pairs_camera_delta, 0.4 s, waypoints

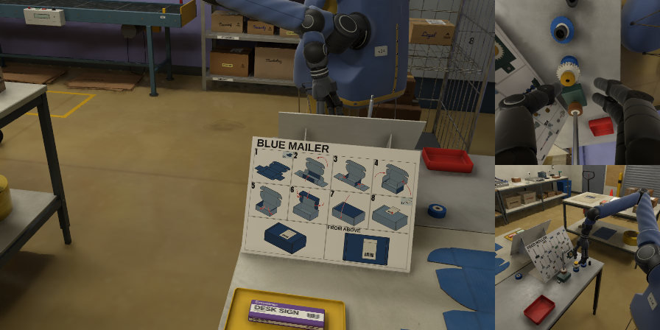R 296 -143 1676, 26 90 35, 50 -44 74, 55, tips 0 -40 177, 15 38 178, -15 39 178. Base. Camera 1529, 2 -88 -47

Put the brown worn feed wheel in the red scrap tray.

position x=+103 y=+61 z=-37 rotation rx=-0.2 ry=+0.1 rz=-0.2 grip=+1 thumb thumb_x=+0 thumb_y=+0 thumb_z=+0 index index_x=+0 index_y=+0 index_z=+0 middle middle_x=+0 middle_y=+0 middle_z=+0 | base forward=+0 left=+0 turn_left=+0.0
